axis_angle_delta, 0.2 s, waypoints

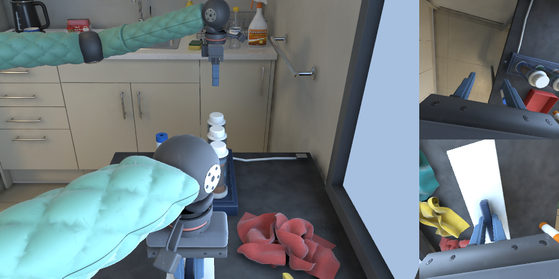R 748 -300 957, 0 0 -100, -100 9 0, 16. L 869 444 1024, 0 0 -100, -9 -100 0, 59. Camera 743 -679 1416, 8 87 -48, 100 -9 0

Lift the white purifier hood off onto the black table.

right position: 0.0 0.0 -0.1; rotation: -0.38 0.92 0.09 0.1; gripper: 5.1
left position: 0.0 0.0 0.0; rotation: -0.20 0.24 0.95 0.1
